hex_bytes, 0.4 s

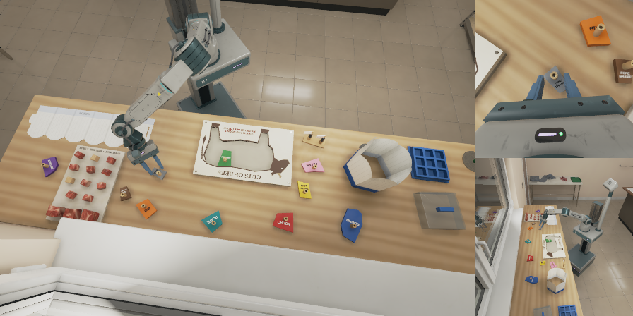R -349 916 282, 30 83 -48, -86 1 -51, 40. Base. Camera 1827, 0 94 34, 100 0 0

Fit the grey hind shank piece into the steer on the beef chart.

800808904800800800A39800800800
